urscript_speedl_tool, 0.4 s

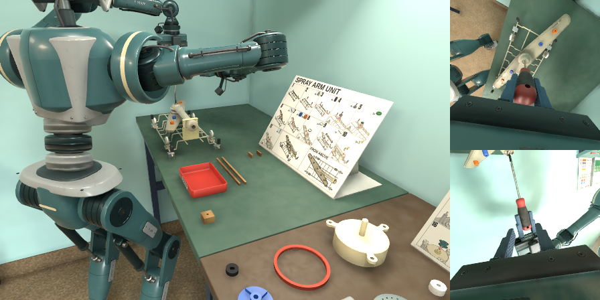R -125 177 1157, -84 5 54, -54 1 -84, 42. L -210 180 1217, -1 100 0, 82 1 58, 31. Base. Camera 466, 0 42 91, 100 0 0

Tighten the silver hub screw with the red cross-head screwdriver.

speedl(in_tool([0.000, 0.000, 0.000, 0.00, 0.00, 0.00]), a=5) # right
rq_move(157) # right
speedl(in_tool([0.000, 0.000, -0.002, 0.01, -0.01, -0.75]), a=5) # left
rq_move(255) # left
set_base([0.000, 0.000, 0.000])
